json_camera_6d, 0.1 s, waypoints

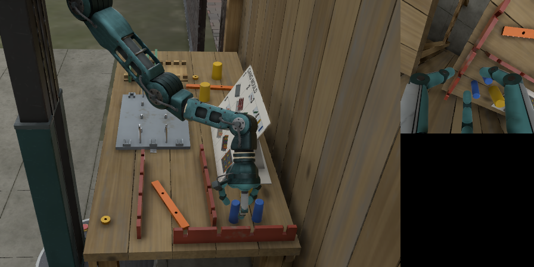R 113 207 1271, -4 81 58, -8 -58 81, 57, tips 0 -37 152, 32 18 152, -32 18 152. Base. Camera 1054, 5 -81 -58
{"arm": {"position": [0.113, 0.207, 1.271], "rotation": [-0.996, 0.011, -0.091, -0.080, -0.582, 0.809], "gripper": 0.057, "thumb": [0.000, -0.037, 0.152], "index": [0.032, 0.018, 0.152], "middle": [-0.032, 0.018, 0.152]}, "base": [0.000, 0.000, 0.000]}

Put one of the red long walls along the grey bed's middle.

{"arm": {"position": [0.110, 0.236, 1.292], "rotation": [-0.996, 0.012, -0.091, -0.081, -0.582, 0.809], "gripper": 0.057, "thumb": [0.000, -0.037, 0.152], "index": [0.032, 0.019, 0.152], "middle": [-0.032, 0.019, 0.152]}, "base": [0.001, 0.000, -0.001]}
